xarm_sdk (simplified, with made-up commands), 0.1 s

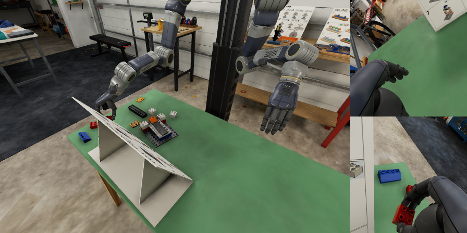R 607 -225 70, 13 11 -99, 64 -77 0, 26, tips 15 25 124, 24 65 125, 7 66 125, -10 41 57, -22 41 51. L 289 371 164, 0 0 -100, -99 -11 0, 96, tips 15 12 123, 21 -106 124, 4 -106 125, -13 -107 122, -28 -104 102. Base. Camera 855 416 563, -58 -51 -63, -65 76 -2
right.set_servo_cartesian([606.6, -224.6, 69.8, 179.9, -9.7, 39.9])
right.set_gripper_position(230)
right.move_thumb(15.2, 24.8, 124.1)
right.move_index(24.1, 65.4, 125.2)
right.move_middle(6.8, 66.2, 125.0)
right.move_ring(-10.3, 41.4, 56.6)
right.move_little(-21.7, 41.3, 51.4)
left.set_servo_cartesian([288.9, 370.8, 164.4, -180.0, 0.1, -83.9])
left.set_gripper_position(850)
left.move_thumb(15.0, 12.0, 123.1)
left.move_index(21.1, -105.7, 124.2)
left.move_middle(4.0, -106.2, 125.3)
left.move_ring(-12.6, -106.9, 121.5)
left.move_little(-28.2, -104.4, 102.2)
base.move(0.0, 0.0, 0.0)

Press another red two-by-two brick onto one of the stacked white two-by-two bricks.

right.set_servo_cartesian([552.9, -201.4, 83.3, 180.0, -9.7, 51.9])
right.set_gripper_position(97)
right.move_thumb(18.1, 51.8, 115.1)
right.move_index(22.0, 51.6, 121.4)
right.move_middle(5.8, 53.2, 120.0)
right.move_ring(-10.3, 43.4, 55.6)
right.move_little(-21.7, 42.1, 50.6)
left.set_servo_cartesian([288.5, 370.8, 164.5, -179.9, 0.1, -83.9])
